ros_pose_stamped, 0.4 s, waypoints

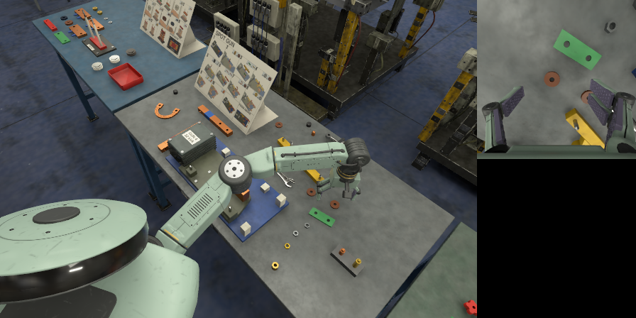R 698 -471 51, 0 0 -100, -18 98 0, 108. Base. Camera 39 -307 1005, 59 18 -79, 29 -96 0
pose: {position: {x: 0.6983, y: -0.4706, z: 0.0506}, orientation: {x: 0.091, y: -0.996, z: -0.001, w: 0.000}}
gripper: {position: 0.1082}
base: {forward: 0.0000, left: 0.0000, turn_left: 0.000}

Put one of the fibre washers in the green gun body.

pose: {position: {x: 0.6964, y: -0.4794, z: 0.0272}, orientation: {x: 0.092, y: -0.996, z: 0.001, w: 0.000}}
gripper: {position: 0.0507}
